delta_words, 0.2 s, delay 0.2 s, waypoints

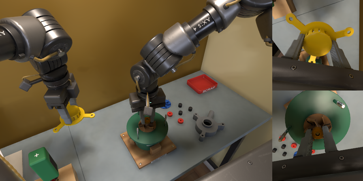R 20 486 412, 0 100 0, -98 0 -21, 23. L -229 413 386, 0 100 0, 3 0 100, 55. Camera 1432, -3 65 76, 100 4 0

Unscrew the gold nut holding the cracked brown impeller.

R right 0 cw 57 open 8 L up 1 away 1 tipaway 0 close 10
